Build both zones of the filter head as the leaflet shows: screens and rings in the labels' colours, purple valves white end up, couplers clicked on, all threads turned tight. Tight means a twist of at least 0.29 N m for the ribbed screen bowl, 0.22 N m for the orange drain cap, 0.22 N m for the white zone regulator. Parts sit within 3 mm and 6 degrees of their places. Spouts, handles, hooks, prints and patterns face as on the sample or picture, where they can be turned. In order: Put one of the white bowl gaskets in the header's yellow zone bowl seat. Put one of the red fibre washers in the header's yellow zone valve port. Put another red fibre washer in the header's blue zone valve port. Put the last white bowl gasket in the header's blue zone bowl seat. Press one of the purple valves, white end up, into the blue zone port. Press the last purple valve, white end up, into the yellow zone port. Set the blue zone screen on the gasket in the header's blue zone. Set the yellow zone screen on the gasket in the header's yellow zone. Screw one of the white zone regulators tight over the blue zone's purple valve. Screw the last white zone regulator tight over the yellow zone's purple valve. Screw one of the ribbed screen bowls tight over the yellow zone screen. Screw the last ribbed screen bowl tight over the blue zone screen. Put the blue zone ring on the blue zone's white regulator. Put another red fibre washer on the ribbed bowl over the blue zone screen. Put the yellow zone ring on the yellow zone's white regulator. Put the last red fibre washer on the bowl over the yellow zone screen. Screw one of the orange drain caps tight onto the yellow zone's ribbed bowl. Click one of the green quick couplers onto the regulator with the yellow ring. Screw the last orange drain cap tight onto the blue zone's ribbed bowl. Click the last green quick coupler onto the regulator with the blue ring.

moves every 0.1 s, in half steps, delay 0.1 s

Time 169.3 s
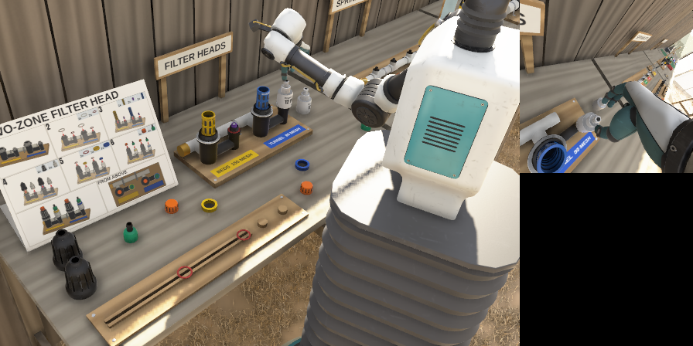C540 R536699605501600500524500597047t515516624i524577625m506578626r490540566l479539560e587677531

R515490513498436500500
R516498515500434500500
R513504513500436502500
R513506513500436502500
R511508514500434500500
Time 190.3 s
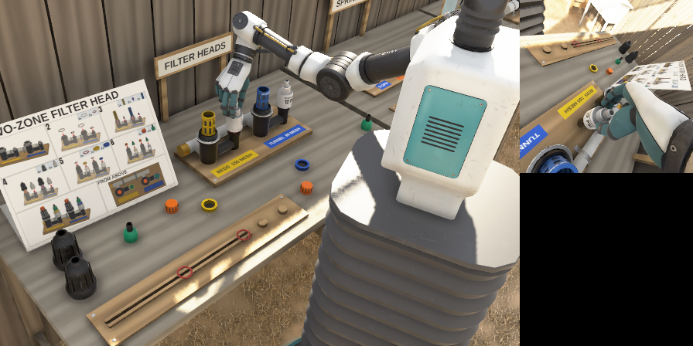C540 R499711566500600500459500409035t515522624i524572625m507571625r490540566l478539560e562660534

hold
R503496497502496500500
hold
Rt500501500i500498500m500499500
R502496498500504500500t500505500i500495500m500495500
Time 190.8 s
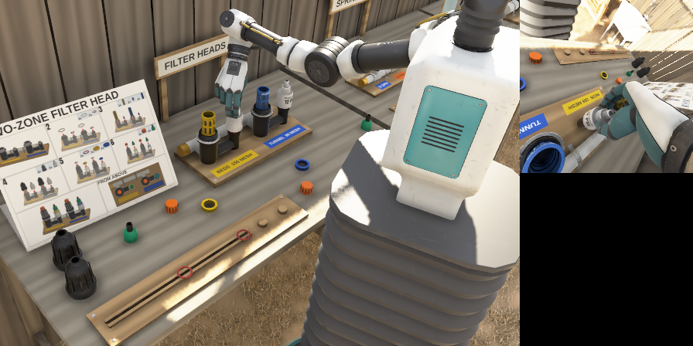C540 R499710566499600500477500403035t515522624i524572625m507571625r490540566l478539560e555652534

R502496498500508500500i500495500
R502496500500512500500t500505500i500494500m500495500
R502496498500514500500t500499500i500494500m500495500
R502498498500528500500t500499500i500494500m500495500
R502498498500552500500t500506499i499497499m499498499
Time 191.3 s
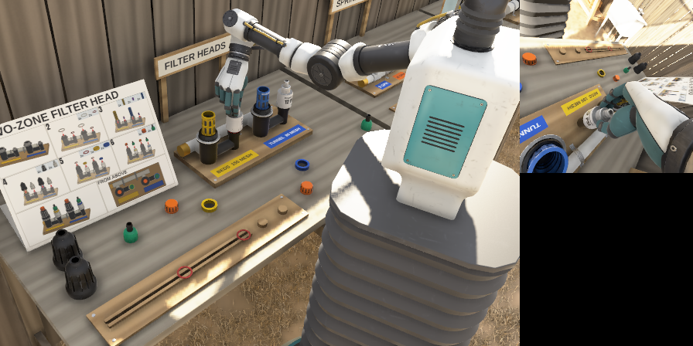C540 R499710566500600500470500405025t515526625i524565626m507566626r490540566l478539560e557655534

R502496500500568500500t501518495i499493497m499493496r500500498l501500498
R502496500500582500500t503528491i498489495m499488494r500500497l501500497
R500496498500596500500t504527490i498487495m499486494
R500496498500604500500i497486495m499485494r500500497l501500497
R500496498500610500500r500500497
